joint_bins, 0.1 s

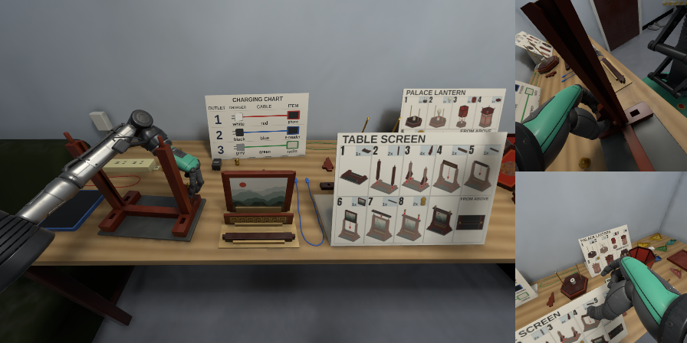R joints 60 51 24 90 44 -105 40, 504 -541 1190, 47 44 -77, 70 -71 2, 47, tips 15 4 124, 15 88 125, 6 44 74, -10 40 66, -22 39 60. L joints 71 35 -48 62 99 -100 -67, 542 203 885, -23 -1 -97, 7 100 -3, 7, tips 17 -33 124, 25 -54 126, 6 -55 125, -10 -43 56, -22 -42 51. Torso joints 215. Base. Head 0 30. Camera 161 0 1275, 78 0 -63, 0 -100 0

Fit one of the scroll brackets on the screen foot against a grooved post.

128 128 128 128 128 128 128 124 128 128 128 128 128 128 128 128 128 128 128 128 128 128 128 127 128 128 127 127 129 127 0 128 128 128 128 128 128 128 128 128 128 128 128 128 128 128 128 128 128 128 128 128
